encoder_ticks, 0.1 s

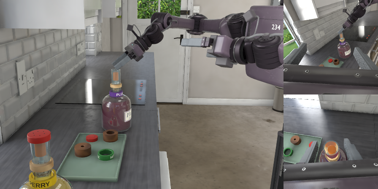R joints 63 86 -57 117 -52 -29 -63, 575 -392 1191, 78 -11 -62, -14 -99 0, 60. L joints 22 35 9 123 -70 14 -135, 473 92 1322, 34 -94 -7, -89 -30 -34, 110. Torso joints 852. Camera 943 849 1441, -35 -89 -28, -93 36 1
2763,3025,1401,3383,1459,1718,1336,60,2300,2446,2146,3446,1253,2204,512,110,852

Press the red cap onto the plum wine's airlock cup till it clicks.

2785,3039,1425,3424,1394,1719,1394,60,2299,2446,2147,3447,1253,2205,512,110,852
